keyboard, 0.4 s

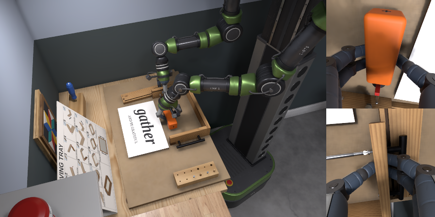R -27 1039 991, -3 100 8, -29 -9 95, 9, tips 0 -13 144, 12 13 145, -12 13 146. L 5 1046 821, 6 99 14, -96 10 -28, 35, tips 0 28 145, 12 -25 145, -12 -25 145. Base. Camera 1951, -2 77 64, 100 3 0

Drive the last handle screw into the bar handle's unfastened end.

R> x9 L> d3 r1 s7 x15
